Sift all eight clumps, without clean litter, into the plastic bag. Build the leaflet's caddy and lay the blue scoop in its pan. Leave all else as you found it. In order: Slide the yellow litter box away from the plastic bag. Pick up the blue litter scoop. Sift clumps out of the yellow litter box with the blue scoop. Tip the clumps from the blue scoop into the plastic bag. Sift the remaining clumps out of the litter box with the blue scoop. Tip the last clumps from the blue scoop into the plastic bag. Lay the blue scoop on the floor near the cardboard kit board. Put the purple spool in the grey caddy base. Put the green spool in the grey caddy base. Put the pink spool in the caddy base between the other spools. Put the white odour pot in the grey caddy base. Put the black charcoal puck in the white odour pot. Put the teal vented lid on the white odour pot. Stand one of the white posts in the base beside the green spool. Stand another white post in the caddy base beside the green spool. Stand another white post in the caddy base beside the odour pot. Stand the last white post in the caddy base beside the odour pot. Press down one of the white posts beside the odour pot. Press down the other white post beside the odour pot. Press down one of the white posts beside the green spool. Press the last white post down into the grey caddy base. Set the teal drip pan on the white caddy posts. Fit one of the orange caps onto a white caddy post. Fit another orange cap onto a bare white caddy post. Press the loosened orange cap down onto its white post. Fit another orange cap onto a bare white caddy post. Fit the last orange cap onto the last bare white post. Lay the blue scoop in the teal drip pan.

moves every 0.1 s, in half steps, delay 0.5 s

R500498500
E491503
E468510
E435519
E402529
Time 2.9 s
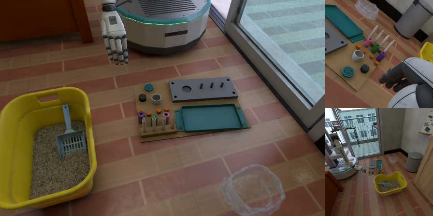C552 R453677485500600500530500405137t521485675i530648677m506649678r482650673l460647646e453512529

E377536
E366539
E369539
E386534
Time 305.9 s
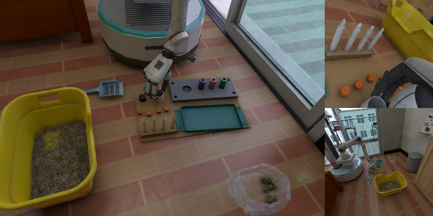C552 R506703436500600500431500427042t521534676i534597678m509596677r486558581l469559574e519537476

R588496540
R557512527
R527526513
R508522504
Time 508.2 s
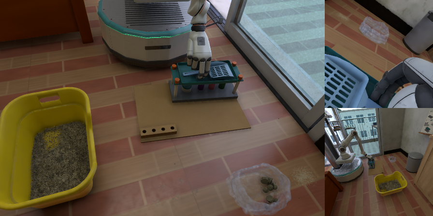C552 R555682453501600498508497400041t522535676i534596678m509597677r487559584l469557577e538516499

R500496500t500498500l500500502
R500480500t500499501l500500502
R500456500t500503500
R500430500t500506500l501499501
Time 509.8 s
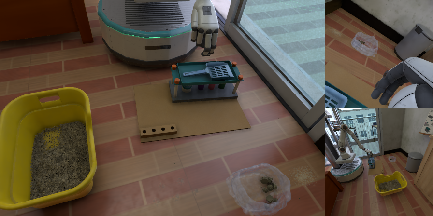C552 R555645453501600497508497400041t521535677i534597678m509598678r486557594l470555584e519489524

hold
hold
hold
hold
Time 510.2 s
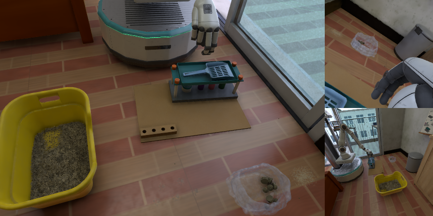C552 R555645453501600497509497400041t521535677i534597678m509598678r486557594l470555584e518489524

hold
hold
hold
hold
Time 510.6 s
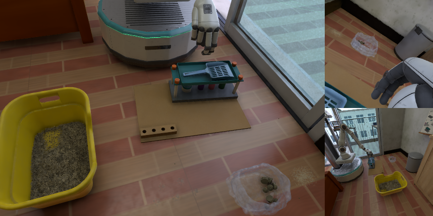C552 R555645453501600497508497400041t521535677i534597678m509598678r486557594l470555584e519489524

done
